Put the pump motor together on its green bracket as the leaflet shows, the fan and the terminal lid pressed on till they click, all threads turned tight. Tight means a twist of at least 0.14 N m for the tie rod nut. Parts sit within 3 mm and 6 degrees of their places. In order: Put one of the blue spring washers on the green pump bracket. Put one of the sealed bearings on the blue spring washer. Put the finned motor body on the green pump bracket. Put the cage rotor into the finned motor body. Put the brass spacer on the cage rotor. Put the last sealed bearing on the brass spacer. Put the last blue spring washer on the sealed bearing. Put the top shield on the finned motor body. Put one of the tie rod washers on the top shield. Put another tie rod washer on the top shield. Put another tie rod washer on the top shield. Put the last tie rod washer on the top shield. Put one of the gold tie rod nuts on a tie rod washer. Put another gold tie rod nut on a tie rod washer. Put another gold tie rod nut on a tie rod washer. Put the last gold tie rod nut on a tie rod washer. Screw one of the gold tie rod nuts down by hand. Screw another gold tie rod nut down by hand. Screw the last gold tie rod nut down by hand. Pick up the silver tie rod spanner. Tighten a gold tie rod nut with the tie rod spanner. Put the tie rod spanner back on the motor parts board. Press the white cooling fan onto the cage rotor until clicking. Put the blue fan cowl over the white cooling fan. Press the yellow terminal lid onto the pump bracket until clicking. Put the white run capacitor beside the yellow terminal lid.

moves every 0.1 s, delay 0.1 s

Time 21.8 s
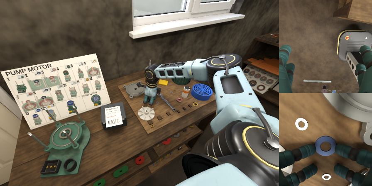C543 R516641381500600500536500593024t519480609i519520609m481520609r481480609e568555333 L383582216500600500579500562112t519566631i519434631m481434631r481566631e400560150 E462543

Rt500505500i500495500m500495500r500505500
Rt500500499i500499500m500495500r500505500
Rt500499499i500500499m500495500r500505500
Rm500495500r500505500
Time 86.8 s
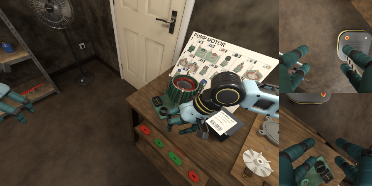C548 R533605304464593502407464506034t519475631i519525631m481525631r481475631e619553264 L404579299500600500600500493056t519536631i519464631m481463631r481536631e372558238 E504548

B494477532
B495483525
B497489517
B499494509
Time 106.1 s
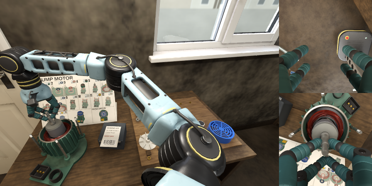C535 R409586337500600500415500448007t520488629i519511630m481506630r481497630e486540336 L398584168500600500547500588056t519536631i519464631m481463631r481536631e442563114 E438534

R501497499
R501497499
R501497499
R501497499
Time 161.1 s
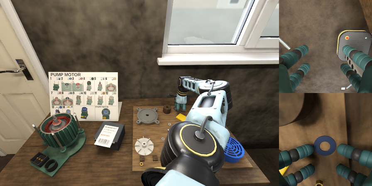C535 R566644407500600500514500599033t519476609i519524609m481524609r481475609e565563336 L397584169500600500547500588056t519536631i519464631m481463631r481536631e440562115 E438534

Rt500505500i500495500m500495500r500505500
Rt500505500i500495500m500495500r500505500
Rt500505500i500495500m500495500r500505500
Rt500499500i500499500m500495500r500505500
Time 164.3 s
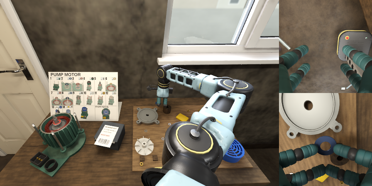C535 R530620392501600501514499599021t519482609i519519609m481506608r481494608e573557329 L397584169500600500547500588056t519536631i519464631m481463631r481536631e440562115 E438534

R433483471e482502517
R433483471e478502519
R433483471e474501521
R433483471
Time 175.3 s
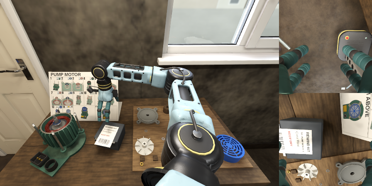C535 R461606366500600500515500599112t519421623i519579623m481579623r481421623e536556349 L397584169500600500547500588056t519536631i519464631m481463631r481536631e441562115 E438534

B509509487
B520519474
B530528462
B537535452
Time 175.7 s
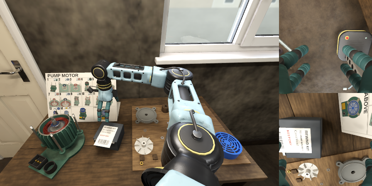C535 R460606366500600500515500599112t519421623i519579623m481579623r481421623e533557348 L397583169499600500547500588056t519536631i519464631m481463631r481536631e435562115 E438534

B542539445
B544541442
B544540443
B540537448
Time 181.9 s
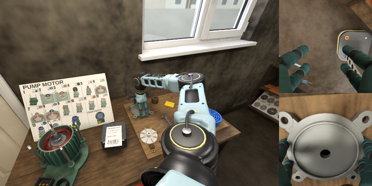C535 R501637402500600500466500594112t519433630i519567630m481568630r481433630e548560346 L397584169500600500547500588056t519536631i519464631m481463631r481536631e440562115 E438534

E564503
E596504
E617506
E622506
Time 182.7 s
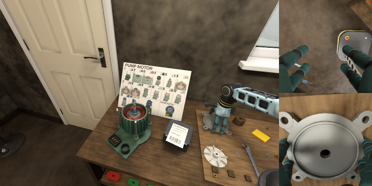C536 R612636361501600500534500594112t519433630i519567630m481568630r481433630e613559288 L384583248500600500593500538056t519536631i519464631m481463631r481536631e382562179 E478536

hold
hold
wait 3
R500495499
R500489499
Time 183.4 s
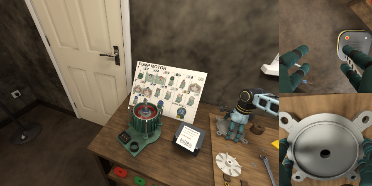C537 R621636353500600500541500591112t519433630i519567630m481568630r481433630e617559280 L385583256500600500595500532056t519536631i519464631m481463631r481536631e379561188 E482537

R498477499
R494466499
R485457499500501500500
R475454500500502500500
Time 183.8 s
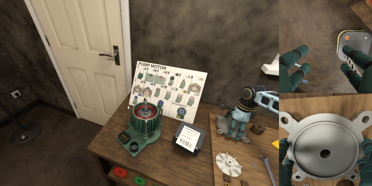C537 R620631353500600500541500591112t519433630i519567630m481567630r481433630e617558278 L385583256500600500595500532056t519536631i519464631m481463631r481536631e378561187 E482537

R464452500500503500500
R455451500500504500500
R448450500500505500500
R443450500500505501500
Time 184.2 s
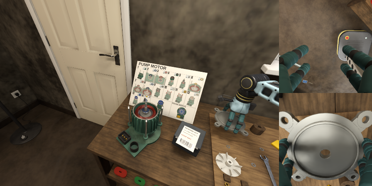C537 R611617353501600500543500590112t519433630i519567630m481568630r481433630e618557277 L385583256500600500595500532056t519536631i519464631m481463631r481536631e379561187 E482537

R438452500500505501500
R435456500500505501500
R431463500500506500500e486494526 Le499500500
R429468500499506500500
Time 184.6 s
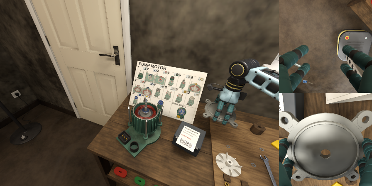C537 R593602353500600500549500587112t519433630i519567630m481567630r481433630e616556281 L385583256500600500595500532056t519536631i519464631m481463631r481536631e379561187 E482537

R427473500499506500500
R426475500500506501500
R426477499500507501500
R426478499500507501500t498521505i501462506m501462506r501540506e468490536
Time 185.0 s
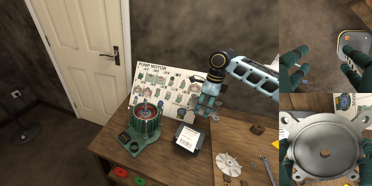C537 R570594354501600500555500584112t519433630i519567630m481568630r481433630e610555291 L385584256500600500595500532056t519536631i519464631m481463631r481536631e379562187 E482537

R426478500500507501500i501462506m501462506r501540506e464488536
R426479500500506500500i501462506m501462506r501540506e459487536
R426480500501506500500i501462506m501462506r501539506e456488534
R425482499501506500500i501462506m501462506r501539506e452488532
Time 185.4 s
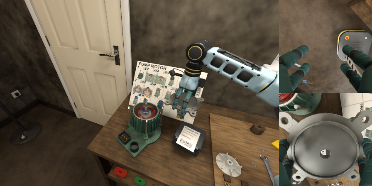C537 R547587354500600499561500579112t518433630i519567630m481568630r481433630e599551302 L385583256500600500595500532056t519536631i519464631m481463631r481536631e379562187 E482537

R426486499501506501500i501462506m501462506r501539506e450490529
R428491499500506501500i501462506m501462506r501539506e447491526
R435495500500506501500i501462506m501462506r501539506e450494521
R445499500501505501500i501462506m501462506r501539506e456495516
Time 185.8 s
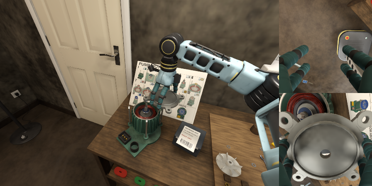C537 R523583354500600500566500575112t518433630i519567630m481568630r481433630e584548312 L385583256500600500595500532056t519536631i519464631m481463631r481536631e379562187 E482537

R461504499501503501500i501462506m501462506r501539506
R475508499501502501500i501462506m501462506r501540506
R488508499i501462506m501462506r501540506
Ri501462506m501462506r501540506
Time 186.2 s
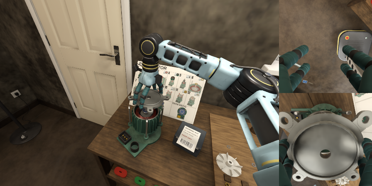C537 R509584354500600500570500572112t518433630i519567630m481568630r481433630e573547316 L385583256500600500595500532056t519536631i519464631m481463631r481536631e380562187 E482537

Ri501462506m501461506r501540506
Ri501462506m501461506r501540506
Ri501462506m501461506r501540506
Ri501462506m501462506r501540506
Ri501462506m501462506r501540506
Ri501462506m501461506r501540506
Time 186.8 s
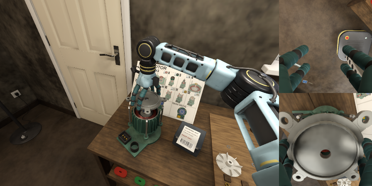C537 R507586354500600500570500571112t518433630i519567630m481568630r481433630e572547316 L385583256500600500595500532056t519536631i519464631m481463631r481536631e379562187 E482537

R502498499
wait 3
R501502499
R501507499
R501512499
R501515499
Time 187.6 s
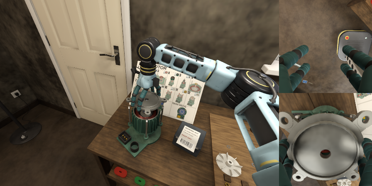C537 R507587354500600500570500571112t518433630i519567630m481568630r481433630e572548316 L385583256500600500595500532056t519536631i519464631m481463631r481536631e379562187 E482537

R501516499
R501516499500501500500
R501515499
R501516499
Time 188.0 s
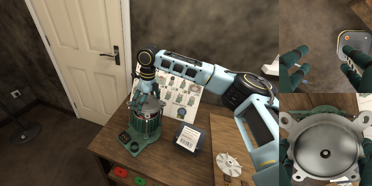C537 R507593355500600500571500571112t518433630i519567630m481568630r481433630e573550316 L385583256500600500595500532056t519536631i519464631m481463631r481536631e379562187 E482537

R501516499500500500500
R501515499
R501513499
R501510498
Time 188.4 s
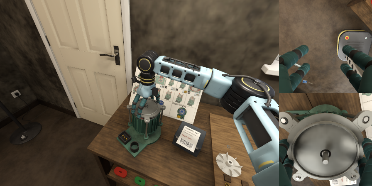C537 R507598355500600500571500571112t518433630i519567630m481568630r481433630e573553316 L385583256500600500595500532056t519536631i519464631m481463631r481536631e379562187 E482537

R502506498
hold
hold
hold
R501501499t500511503i501482505m501481505r501520505
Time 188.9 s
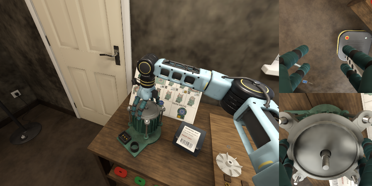C537 R507601355500600500570500571112t518433630i519567630m481568630r481433630e574554316 L385583256500600500595500532056t519536631i519464631m481463631r481536631e379562187 E482537

Rt499500500i500499500m500499500r500501500
Rt500498500i500502499m500502499r500498499
Rt500496499i500504498m500504498r500496498
Rt500490495i500508495m500508495r500491495
Rt500491494i500509494m500509494r500490493
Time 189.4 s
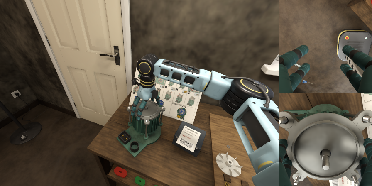C537 R507601355500600500571500571112t518429629i519571628m481571628r481429628e573554317 L385583256500600500595500532056t519536631i519464631m481463631r481536631e379562187 E482537

Rt500496497i500504498m500503498r500496497
Rt500501500i500500499r500501500
Ri500498501r500502502
hold
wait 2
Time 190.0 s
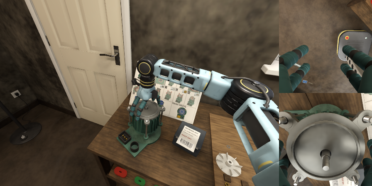C537 R507601355500600500571500571112t518424625i519575625m481576625r481424626e573554316 L385583256500600500595500532056t519536631i519464631m481463631r481536631e379562187 E482537

R501490499
R501480499
R501470499e496484500
R501467499e496484500
R501474499
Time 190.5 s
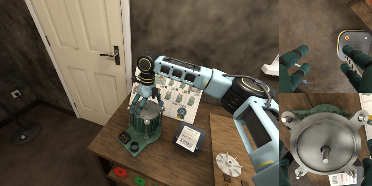C537 R507596355500600500571500571112t518424625i519575625m481576625r481424626e573552316 L385583256500600500595500532056t519536631i519464631m481463631r481536631e379562187 E482537

hold
hold
hold
hold
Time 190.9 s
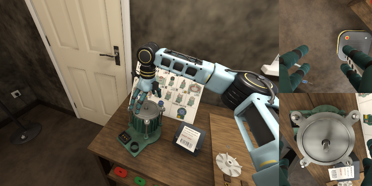C537 R507591355500600500571500571112t518424625i519575625m481576625r481424626e572549316 L385584256500600500595500532056t519536631i519464631m481463631r481536631e379562187 E482537

hold
Rt500501501
Rt500503502i500497502m500497502r500503501
Rt500506504i500494504m500494504r500506504
Rt500508505i500492505m500492505r500508505
Rt500507504i500493504m500493504r500507504
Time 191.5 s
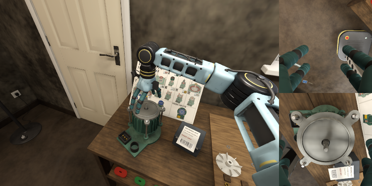C537 R507590355500600500571500571112t518427627i519573627m481573627r481427627e572549316 L385584256500600500595500532056t519536631i519464631m481463631r481536631e379562187 E482537

hold
hold
hold
hold
E492500
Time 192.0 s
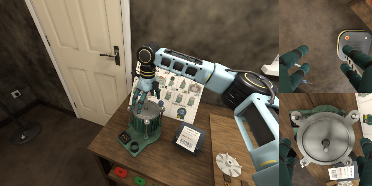C537 R507590355500600500571500571112t518434631i519566631m481566631r481433631e572549316 L385584256500600500595500532056t519536631i519464631m481463631r481536631e379562187 E482537

E469501
E437503
E403504
E379506
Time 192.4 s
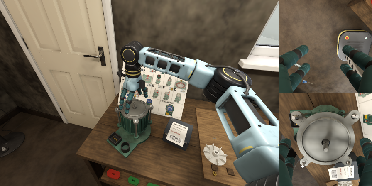C537 R487590354500600500559500581112t518434631i519566631m481566631r481433631e557549327 L382584237500600500589500546056t519536631i519464631m481463631r481536631e387562169 E473537

E369506
E374506
E395505
E429503
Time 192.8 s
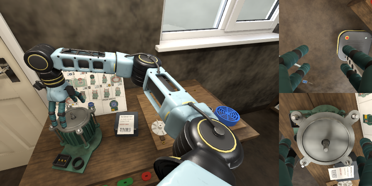C538 R423590329500600500508500600112t518434631i519566631m481566631r481433631e498549342 L394583175500600500552500585056t519536631i519464631m481463631r481536631e434561119 E442538

hold
hold
hold
hold
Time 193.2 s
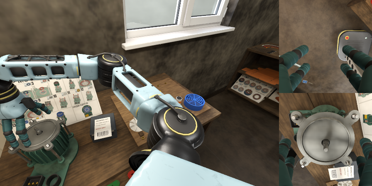C539 R406590314500600500490500600112t518434631i519566631m481566631r481433631e477548340 L405583157500600500536500593056t519536631i519464631m481463631r481536631e455561109 E431539

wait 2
R503499502t500501500i500498500m500498500r500502500
R511499507t500512500i500488500m500487500r500513500
R521499513i500488500
R533501521t500511500i500489500m500488500r500511500
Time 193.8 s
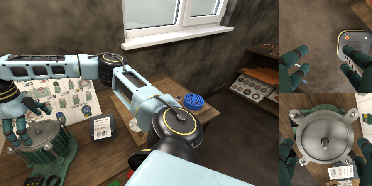C539 R407589314500600500490500599109t518438632i519562631m481562631r481437631e478549341 L406583157500600500535500594056t519536631i519464631m481463631r481536631e456561109 E431539

R542504527500499500500t500511500i500489500m500489500r500511500
R548508531t500511498i500489498m500488497r500512498
R551512532t500511492i500489493m500489491r500511493
R552514532t500514485i500487486m500485485r500513486
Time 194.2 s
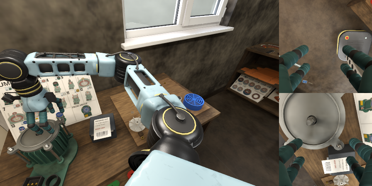C539 R418590322499600500489500599078t518454631i519548631m481547631r481452631e489550347 L406583157500600500535500594056t519536631i519464631m481463631r481536631e455561109 E431539

R552516532t500515484i500484483m500485484r500516483
R552516532500499499500t500512487i500487486m500488487r500513486
R551517532t500509492i500490490m500491491r500510490
R551516532t500508495i500492494m500492494r500508494
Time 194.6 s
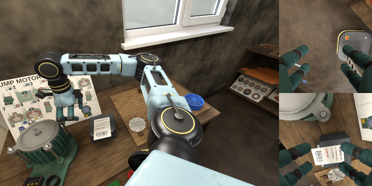C539 R436596333499600500488500599040t519473612i519529614m481528613r481472613e507553353 L406583157500600500535500594056t519536631i519464631m481463631r481536631e455561109 E431539

R552517532t500509498i500492497m500491497r500508497
R552516531t500506499i500490498m500491498r500509498
R551517531t500505500i500494499m500495500r500506499
R551516531500499499500t500501500i500499500m500499500r500501500
